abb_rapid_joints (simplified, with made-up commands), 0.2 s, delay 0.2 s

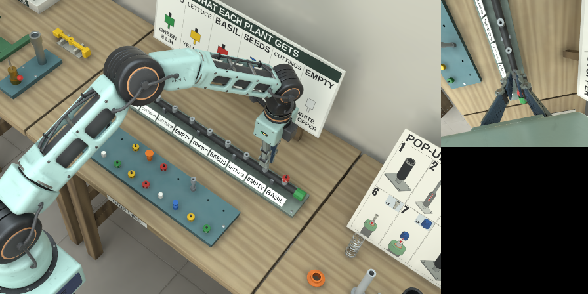R joints 5 58 -28 66 27 63 56, 624 -208 91, -1 0 -100, 100 1 -1, 11. Torso joints 416. Base. Camera -144 -575 1290, 49 33 -81, 62 -78 6
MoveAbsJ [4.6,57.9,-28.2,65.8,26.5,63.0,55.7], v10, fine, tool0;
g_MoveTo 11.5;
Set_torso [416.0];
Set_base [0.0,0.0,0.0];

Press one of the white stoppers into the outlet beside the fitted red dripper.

MoveAbsJ [5.0,60.5,-27.3,65.8,27.2,60.4,55.5], v80, fine, tool0;
g_MoveTo 0.3;
Set_base [-0.1,0.0,0.0];
